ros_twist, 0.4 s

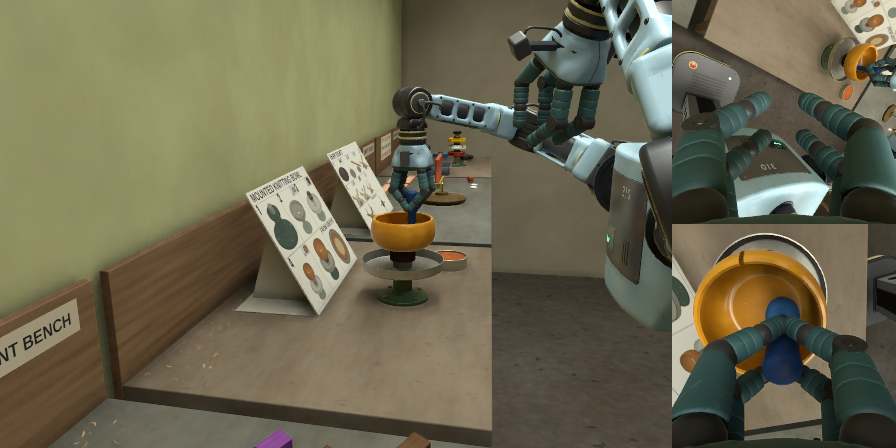R 468 -325 220, -1 0 -100, -96 28 1, 0, tips 19 -4 129, 19 5 130, -19 3 129, -19 -6 129. L 263 146 423, 27 -46 -85, 42 -74 53, 22, tips 18 19 131, 19 -19 132, -19 -19 131, -19 19 131. Camera 353 933 482, 22 -95 -23, -98 -22 -2

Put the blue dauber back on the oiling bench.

right_twist: {linear: {x: 0.029, y: 0.022, z: 0.000}, angular: {x: 0.01, y: 0.01, z: -1.40}}
right_gripper: {position: 0.000}
right_thumb: {thumb_x: 0.000, thumb_y: 0.000, thumb_z: 0.000}
right_index: {index_x: 0.000, index_y: 0.000, index_z: 0.000}
right_middle: {middle_x: 0.000, middle_y: 0.000, middle_z: 0.000}
right_ring: {ring_x: 0.000, ring_y: 0.000, ring_z: 0.000}
left_twist: {linear: {x: 0.000, y: 0.000, z: 0.000}, angular: {x: 0.00, y: 0.00, z: 0.00}}
left_gripper: {position: 0.022}
left_thumb: {thumb_x: 0.000, thumb_y: 0.000, thumb_z: 0.000}
left_index: {index_x: 0.000, index_y: 0.000, index_z: 0.000}
left_middle: {middle_x: 0.000, middle_y: 0.000, middle_z: 0.000}
left_ring: {ring_x: 0.000, ring_y: 0.000, ring_z: 0.000}
